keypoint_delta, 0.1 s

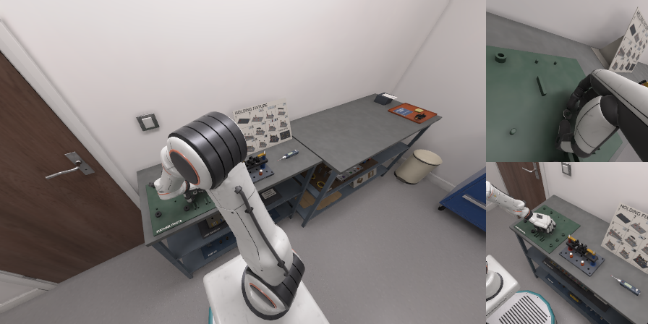R -250 738 500, 0 100 2, 30 -2 95, 15, tips 24 41 154, 25 93 156, 9 62 105, -14 57 94, -31 56 84. Base. Head -28 45. Camera 745, 0 70 71, 100 0 0

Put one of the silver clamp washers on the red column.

R500501500501500503498500495t500504500i500496500m500500500r500500500l501500500 B500500500 E500500
